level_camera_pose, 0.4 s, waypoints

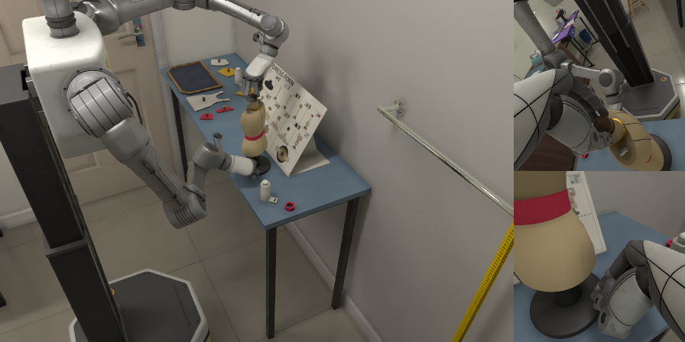R -37 1091 1315, 19 78 59, 95 -1 -30, 0, tips 22 48 87, 19 51 134, 7 47 80, -11 43 72. L -22 801 1373, 0 100 0, 62 0 78, 22, tips 15 -32 135, 26 -70 136, 7 -69 135, -11 -43 71. Base. Camera 1916, -1 64 77, 100 1 0
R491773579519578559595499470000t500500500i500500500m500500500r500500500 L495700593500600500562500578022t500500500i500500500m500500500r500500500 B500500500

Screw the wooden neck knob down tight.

R490774579519579559595500470000i499502501r500500501 L495700593500600500562500578004t504460481i497521492m499520490r500500495
